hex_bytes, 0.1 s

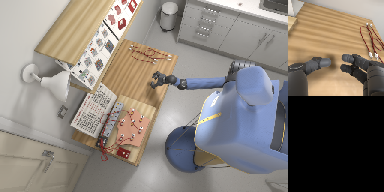R 75 1529 782, -53 76 38, 39 -18 90, 26, tips 0 -25 158, 15 24 160, -15 23 160. Base. Camera 2438, 0 93 38, 100 0 0

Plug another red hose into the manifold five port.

8289088C87B876B809D4E800800800800800800800800800800800800
